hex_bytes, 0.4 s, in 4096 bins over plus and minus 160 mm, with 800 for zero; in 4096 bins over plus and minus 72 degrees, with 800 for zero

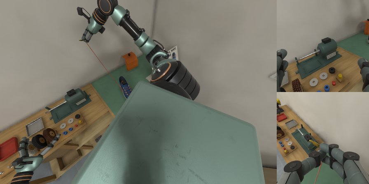R -303 283 543, -75 66 6, -1 -11 99, 0, tips 0 -2 145, 12 2 148, -12 2 146. L -537 574 59, -20 19 96, 97 20 16, 126, tips 0 75 145, 12 -74 147, -12 -74 147. Base. Head -62 57. Camera 1649, 0 84 54, 100 0 0

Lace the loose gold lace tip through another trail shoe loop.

7FF802806800800800FF28008008008008008008008008007FD7FD803800800800000800800800800800800800800800800800800800800
